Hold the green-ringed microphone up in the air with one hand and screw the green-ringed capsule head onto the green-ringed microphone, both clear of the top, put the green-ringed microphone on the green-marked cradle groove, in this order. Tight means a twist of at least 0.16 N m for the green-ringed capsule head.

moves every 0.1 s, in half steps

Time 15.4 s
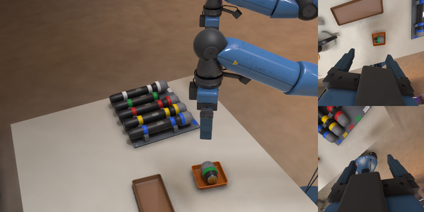C538 R539678563500600500514500599094e616633548 L522665436500600500514500599094e598632433

hold
B500498503
B501493512
B502486525
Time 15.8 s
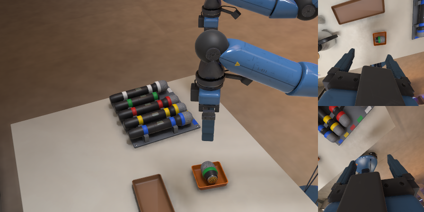C538 R537677561500600500512500599094e615633548 L523665433500600500512500599094e598632433

B503480537
B504474547
B505468556
B506464564
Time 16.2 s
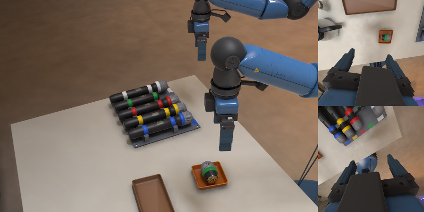C538 R526678552500600500496500600094e606633550 L532665423500600500496500600094e606632434

B507462570
B508459575
B508458576
B508459576
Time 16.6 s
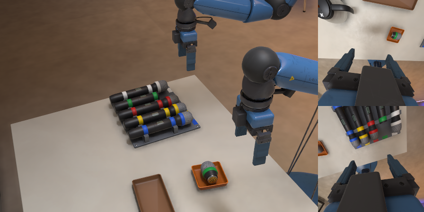C538 R512678535500600500474500597094e591633551 L547665411500600500474500597094e616632438

B508461573
B507462568
B506466562
B505471554
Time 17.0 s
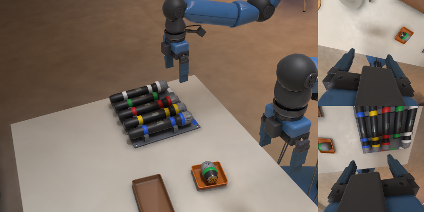C538 R503678517500600500455500589094e577633549 L563665403500600500455500589094e625632444

B504476543
B502482532
B501489521
hold
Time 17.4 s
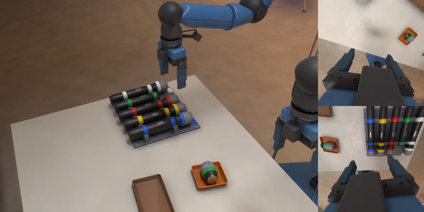C538 R501678509500600500447500585094e570633547 L570665401500600500447500585094e630632447

hold
hold
hold
hold
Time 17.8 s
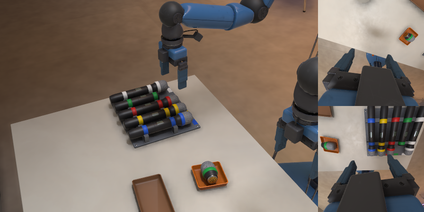C538 R501678509500600500448500585094e570633547 L570665400500600500448500585094e630632447

hold
R490498513500502500496 L484502515495518504497
R481498522500504500489 L470506529492536507491
R472496532500504500500 L462510545497552503500
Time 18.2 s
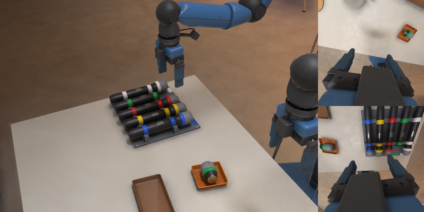C538 R499677512500600500449500586094e569633547 L567666403497600497460501591094e630633449

R466494539500504500481 L456512553502564495486
R461496543500506500500 L453512557503568492500
R461498543500506500493 L451512556502568495493
R462496541500506500500 L451514556502568499500
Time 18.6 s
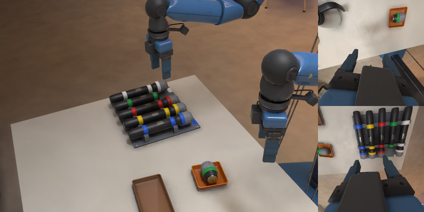C538 R490677522500600500453500588068e564631550 L555669417500600500515500599075e624631453

R465494542500506500493 L451512556500568500494
R465494544500506500500 L451512556500568500500
R463494542501506502493 L451512556500566500495
R462496541501504502500 L451512556501566502500
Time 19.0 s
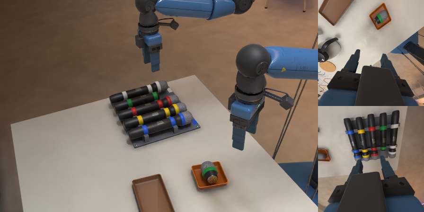C538 R482676531500600500457500590054e559627553 L544672429500600500562500578064e618628457

R463496542500504500496 L451514556501568502496
R463496542500506500500 L451512556500568500500
R462494541500506500500 L451512556500566500500
R467496536500506500500 L457510549501560502500
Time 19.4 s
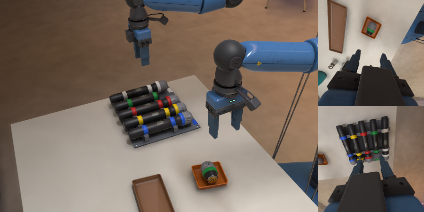C538 R474675540501600500460501592050e552623556 L533675441500600500593500538060e611624461

R476496531 L464508540501548502500
R481496522501502502500 L470506533500530500500
R487496516 L476504527500514500500
L489504515
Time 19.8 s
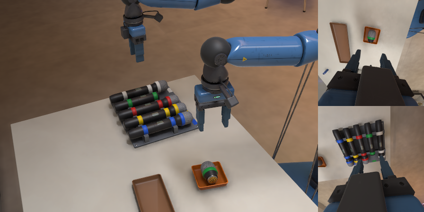C538 R470674545500600500462500592050e548620558 L527677448500600500598500518060e605620464

R499500503
hold
R502498499
hold
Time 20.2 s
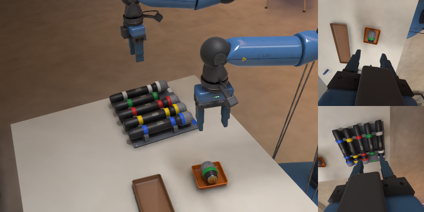C538 R470674545500600500462500592050e548620558 L527677448500600500598500519060e605620464

hold
hold
R500502500 L500502500
R500512500e500512500 L500512500e500512500
R500526500e500528500 L500524500e500526500
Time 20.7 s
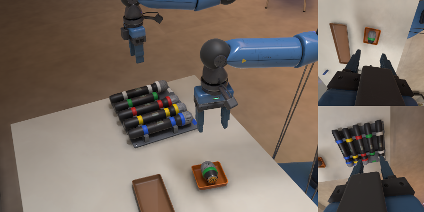C538 R470677545500600500462500592050e548620558 L527679448500600500598500519060e605620464

R500538500e500538500 L500538500e500538500
R500546500e500540500 L500546500e500540500
R500550500e500540500 L500550500e500540500
R500544500e500540500 L500544500e500540500
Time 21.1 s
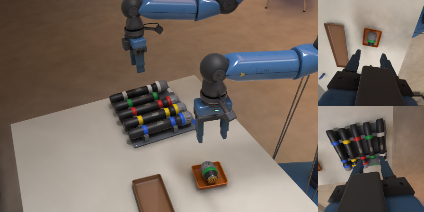C538 R470687545500600500462500592050e548629558 L527689448500600500598500519060e605629464

R500538500e500540500 L500540500e500540500
R502536499e500540500 L500538500e500540500
R503538501e500540500 L503538501e500540500
R501540502e500540500 L501538502e500540500
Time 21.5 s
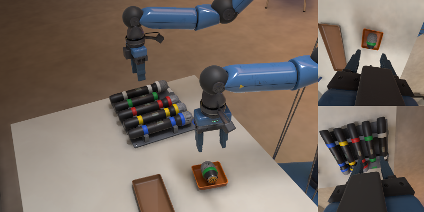C538 R470696545500600500462500592050e548638558 L527698448500600500598500519060e605638464

R500538500e500540500 L500538500e500540500
R500538500e500540500 L500538500e500540500
R500538500e500540500 L502536499e500540500
R502538499e500540500 L502538499e500540500
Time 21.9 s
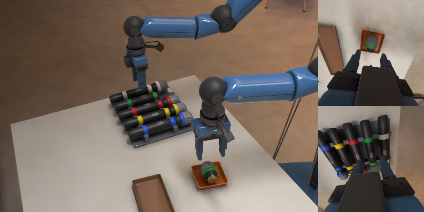C538 R470704545500600500462500592050e548647558 L527707448500600500598500519060e605647464

R502536499e500540500 L500536500e500540500
R500528500e500540500 L500528500e500540500
R500514500e498526501 L500514500e500528500
hold
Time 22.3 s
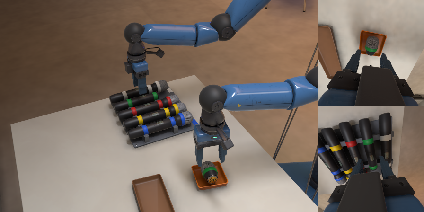C538 R470709545500600500462500592050e548655558 L527712448500600500598500519060e605655464

hold
hold
hold
hold
